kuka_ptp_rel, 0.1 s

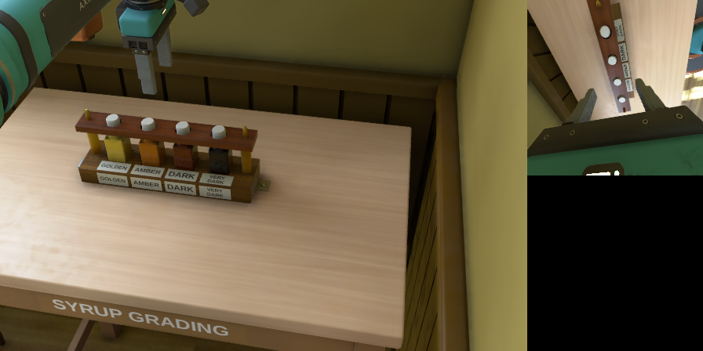R joints 5 -2 92 0 90 -95, 635 -54 219, 0 0 -100, -100 0 0, 70. Camera -159 -390 761, 72 15 -67, 19 -98 -1

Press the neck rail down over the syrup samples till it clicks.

END
